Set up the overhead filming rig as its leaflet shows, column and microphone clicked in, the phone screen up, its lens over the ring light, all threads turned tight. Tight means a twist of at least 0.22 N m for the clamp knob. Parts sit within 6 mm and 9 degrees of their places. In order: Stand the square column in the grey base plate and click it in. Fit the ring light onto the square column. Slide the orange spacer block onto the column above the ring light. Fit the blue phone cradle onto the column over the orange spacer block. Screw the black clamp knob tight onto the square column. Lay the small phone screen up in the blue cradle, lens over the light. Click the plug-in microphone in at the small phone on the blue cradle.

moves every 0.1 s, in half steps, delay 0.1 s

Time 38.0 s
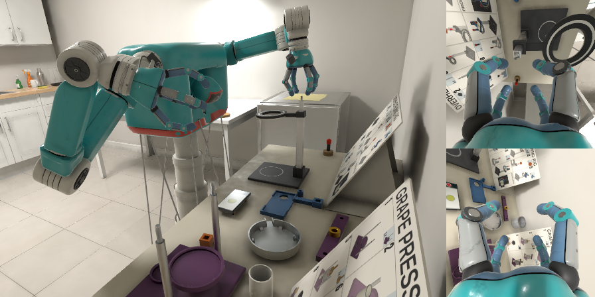C519 R485522385588545515525483405076t500452623i541500623m500541623r459500623e401557396 L563533474512599495403510477056t500534623i535500623m500465623r465500623e567489548

R485528499504520531500t500511500i488500500m500488500r512500500 L561518583471512480500
R489526501504520531500t500512500i494500500m500494500r506500500 L559516583471510480500
R494526500503518530500t500512500i495500500m500495500r505500500 L559514583471512480500
R497528501503518530500t500504500i497500499m500497499r503500499 L560512585473512479500
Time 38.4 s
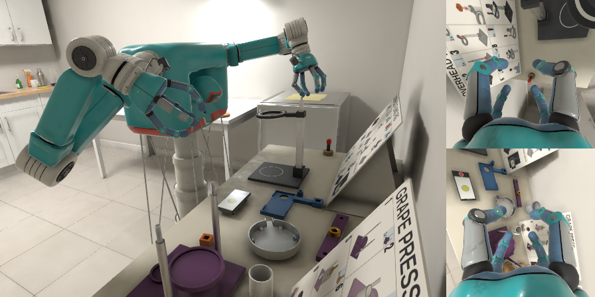C519 R482530384577564505514491401051t500464623i528500624m500528624r472500624e395550394 L576537490525593472404520482056t500534623i535500623m500465623r465500623e572495576

R501528503504520531500t500508497i484500494m500484494r516500494 L558510587473512479500
R503528503504520531500t500504500i499500500m500499500r501500500 L555508583471512480500
R503528503504518531500t500510497i488500496m500488496r512500496 L551504580471512480500
R503528503504518531500t500518493i480500489m500480489r520500489 L548502577473510480500
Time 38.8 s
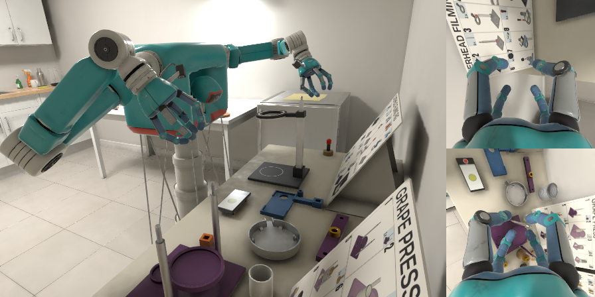C519 R482537384560580497501496400033t500473622i519500621m500519621r481500621e394540388 L589539508534580450406531486056t500534623i535500623m500465623r465500623e566501606

R506526502503520530500t500501500i501500500m500501500r499500500 L541502566474510483500
R506528502503520530500t500495503i512500504m500512504r488500504 L534502556478510484500
R506530502503518528500 L525500540485506489500
R504538501503518528500t500495502 L516500527492504493500
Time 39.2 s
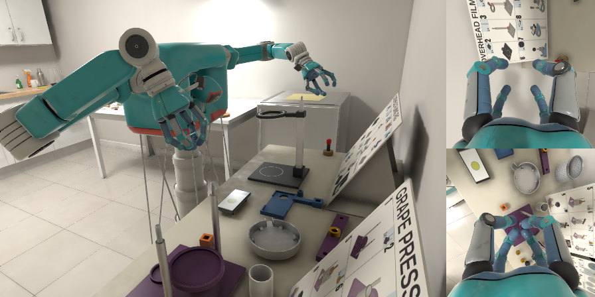C519 R483544385539592493487497401022t500479621i515500619m500515619r485500619e398528381 L598540522539564434410541486056t500534623i535500623m500465623r465500623e554502626

R504552501504516527500 L508498513495502496500
R504566501503514524500
R503582503502514520500
R501596503503512518500
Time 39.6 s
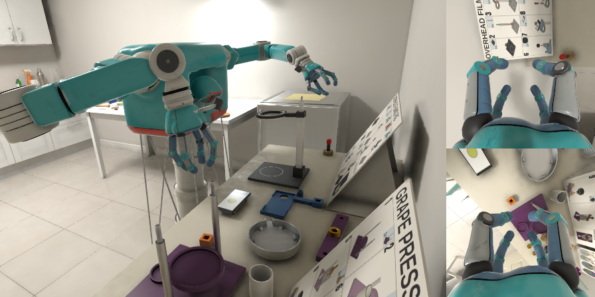C519 R483556385519598492476496403038t500474623i526500623m500526623r474500623e404519377 L601540526540560430411543486056t500534623i535500623m500465623r465500623e551501629

R501604503503510516500
R503606503501508515500e530554499
R503596505502508513500e528564505
R501582504502508513500e525558508
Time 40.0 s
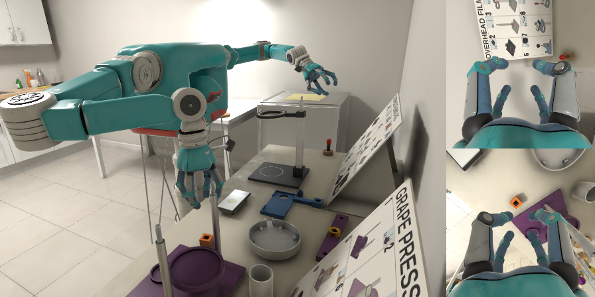C519 R483578385505600492468494405038t500474623i526500623m500526623r474500623e410525375 L601540526540560430411543486056t500534623i535500623m500465623r465500623e551501629

R499558502501506509500e516540508
R499536502501502504500e511526506
R499516502
R500502500500500500500
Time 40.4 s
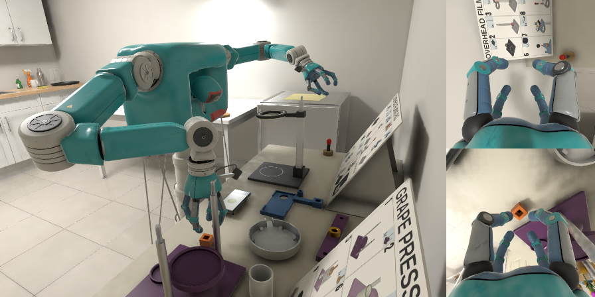C519 R484592386498600494465493407038t500474623i526500623m500526623r474500623e414535377 L601540526540560430411543486056t500534623i535500623m500465623r465500623e551501629

hold
R497496501
hold
hold
